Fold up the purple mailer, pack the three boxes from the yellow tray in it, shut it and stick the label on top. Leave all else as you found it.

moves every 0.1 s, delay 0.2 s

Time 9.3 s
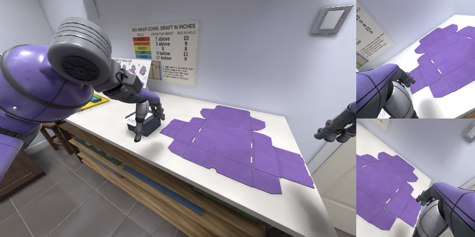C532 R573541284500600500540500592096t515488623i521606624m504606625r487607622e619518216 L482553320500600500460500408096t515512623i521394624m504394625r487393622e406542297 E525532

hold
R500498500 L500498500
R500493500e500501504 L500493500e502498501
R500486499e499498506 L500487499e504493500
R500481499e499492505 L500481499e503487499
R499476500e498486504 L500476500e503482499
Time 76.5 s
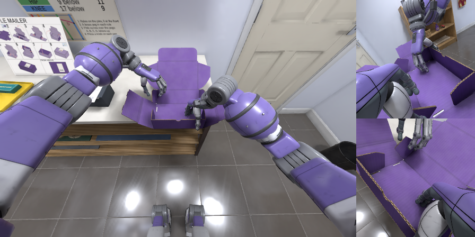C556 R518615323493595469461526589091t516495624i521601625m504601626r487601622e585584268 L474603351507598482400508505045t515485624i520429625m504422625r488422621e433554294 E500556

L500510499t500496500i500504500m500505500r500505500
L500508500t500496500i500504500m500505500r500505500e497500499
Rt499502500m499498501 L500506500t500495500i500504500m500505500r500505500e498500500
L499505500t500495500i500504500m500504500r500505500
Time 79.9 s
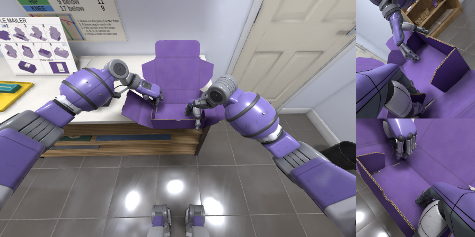C556 R518615323493595469461526588093t516494624i521601625m504601626r487601622e585583268 L473614346502597523400502501000t515463624i522450625m504449624r488450622e410566274 E500556

L501509493518494502500
L501509494518494502500i498510496r501506497
L502509494518494502500
L504508496518493502500
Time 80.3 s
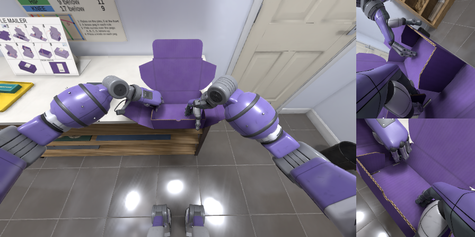C556 R518615323493595469461526588091t516495624i521601625m504601625r487601622e585584268 L474616344496588548400499493000t515463624i522450625m504448624r488449623e403569265 E500556

L504507498517492502500
Rm498499501 L503507499513493501500
L502508500509494501500
L501509501507497501500
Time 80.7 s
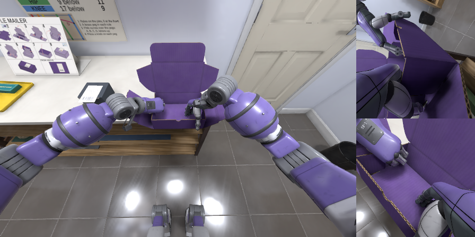C556 R518615323493595469461526588091t515495624i521601625m504601625r487601622e585584268 L475618343488573567401499483000t515463624i521450625m504448624r488449622e404577256 E500556

L500512501504499501500
R501507496 L499512501t502483494i499507497
R501504496 L498512501500499501500
R500498494t500500501m499497502 Lt502482494i500508497r500503499
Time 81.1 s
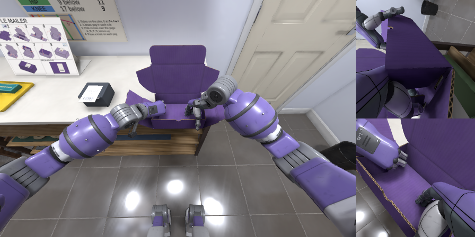C556 R518615323493595469461526588091t515496624i521601625m504602625r487601622e585584268 L476619343486567573402500481000t515464624i521452625m504449623r488450622e406580254 E500556

R500492492t500497500m499496502
R500487489t500496500m500496501
R500486487m501500499 L498512501
R500492490m501501499
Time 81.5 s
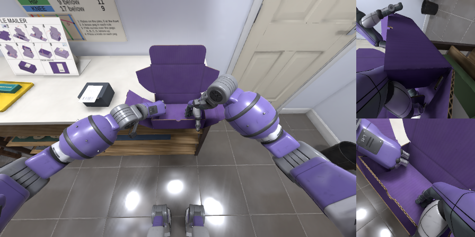C556 R518612320494594466461530587091t515494625i521601625m503600627r487601622e585583269 L476619343486567573402501480000t515465624i521452625m504450623r487450622e406580253 E500556

Rm501502499
hold
hold
hold
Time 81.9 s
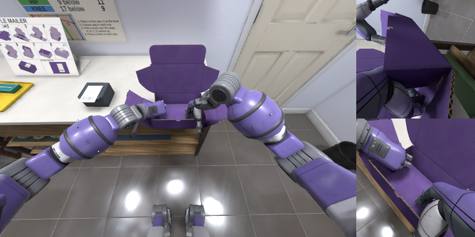C556 R518609316494593465461530587094t515492624i521601625m504601626r487601622e586583268 L476619343486566573402501480000t515465624i522453625m504450623r487450622e406580253 E500556

hold
hold
hold
hold
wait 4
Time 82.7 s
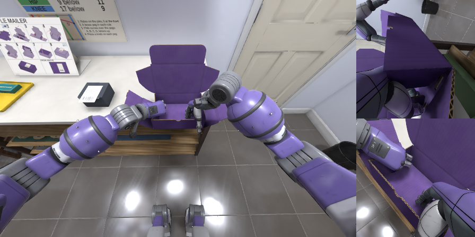C556 R518609316494593465461530587094t515492624i521601625m504601625r487601622e586583268 L476619343485566573402501480000t515465624i522453625m504450623r487450622e406580253 E500556

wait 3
R506484504503494502500t500504500i500495500m500496500r500495500 L498513501
R512469508505488505500t500510500i500489500m500490500r500490500 L498514501
R516469510506485505500t500511500i500488500m500488500r500488500
R517477510507484505500t500510500i500488500m500488500r500488500
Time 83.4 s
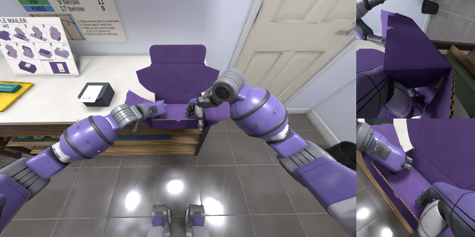C556 R521603318494594468453526585084t515497625i521595625m504597625r488596622e589580269 L476619343486566574402501480000t515465625i521453625m504450623r487450622e406581253 E500556

R518483510507484505500t500511500i500488500m500488500r500488500
R520485509508485505500t500511500i500488500m500488500r500488500
R522487507509486505500t500510500i500488500m500488500r500488500
R524490505510487505500t500510500i500488500m500488500r500488500
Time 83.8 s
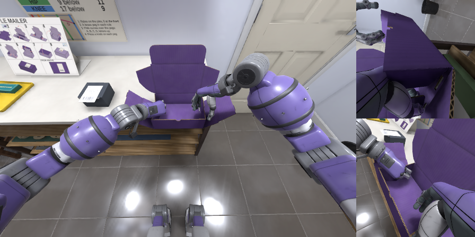C556 R529594322493597478432511572052t515512625i521578625m504579626r488579622e596576268 L476619343486566573402501480000t515465625i521453625m504450623r487451622e406581253 E500556

R525492505511487505500t500509500i500495500m500489500r500493500
R526492505512488506500t500510500i500495500m500494500r500495500
R527493505512488507500t500503499i500497499m500498499r500497500
R528493507512489508500t501516496i500487497m500494498
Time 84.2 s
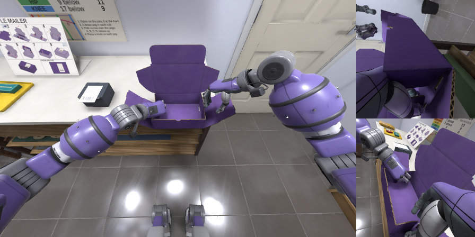C556 R538590324488599491421496561032t515522625i521570625m504568626r488570622e604573261 L476619343486566573402501480000t515465625i521453625m504450623r487451622e406580253 E500556

R528493510511491509500t500503500i500499500m500499500
R528494513511492510500t501509499i500497500m500498500
R528495514511492511500t500495502i500505502m500502501
R529495515511492512500
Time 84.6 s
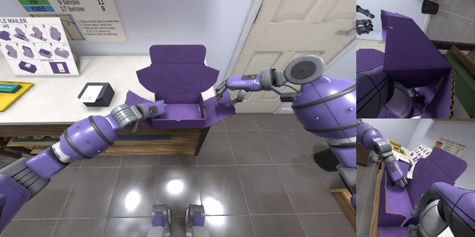C556 R549587328476597505415476547019t515530624i521564625m504565625r488568622e610572254 L476619343486566573402501480000t515465625i521453625m504450623r487451622e406580253 E500556

R529495516511493513500
R529497515510493513500
R529509508508495512500
R528524501506498511500
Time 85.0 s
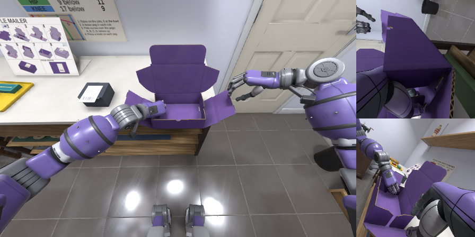C556 R561584334457589516417454533025t515527625i521566626m504566625r488568622e608574252 L476619343486566573402501480000t515465625i521453625m504450623r487451622e406580253 E500556

R519543495504500508500
R509552494502501505500
R502538496500500503500
R500516499
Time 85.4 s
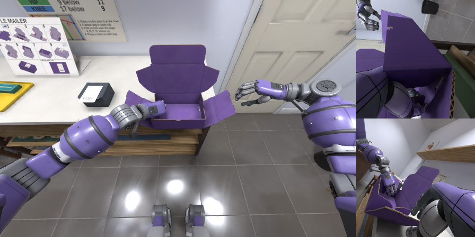C556 R569601333445581521424441528025t515527625i521566626m504566625r488568622e604580248 L476619343486566573402501480000t515465625i521453625m504450623r487451622e406580253 E500556

hold
R500501502
hold
hold
